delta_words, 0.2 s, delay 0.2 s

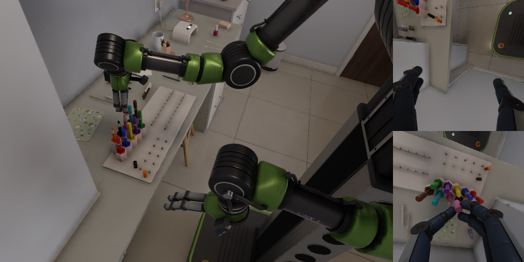R -183 588 604, 1 99 -12, 3 -12 -99, 3, tips 0 -12 145, 12 11 147, -12 5 145. L 60 579 235, -45 88 15, 84 47 -27, 126, tips 0 75 145, 12 -74 147, -12 -74 147. Base. Camera 785, 8 75 66, 99 -11 0

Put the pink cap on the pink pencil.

R left 14 down 3 away 16 ccw 1 close 3t500505498i500492497m500500500 L right 0 B500500500
